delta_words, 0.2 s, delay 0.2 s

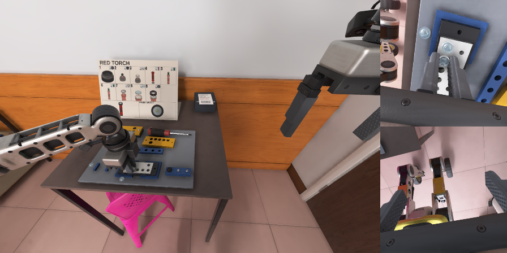R 221 148 163, 0 100 0, 100 0 -6, 110. L -205 416 263, 0 100 0, 5 0 100, 14. Base. Camera 462, 0 66 75, 100 0 0

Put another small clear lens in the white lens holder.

L down 3 away 1 tipaway 0 open 15 B500500500
